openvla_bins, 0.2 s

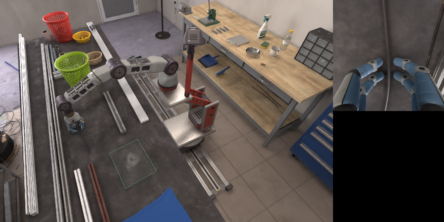R -615 117 1374, 1 65 76, -85 40 -33, 22, tips 18 -19 146, 18 19 146, -18 19 146, -18 -19 146. Base. Camera 2121, -1 -65 -76

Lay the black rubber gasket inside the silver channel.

128 130 130 128 128 128 49 128 128 128 128 128 128 128 127 128 128 128 128 128 128 128
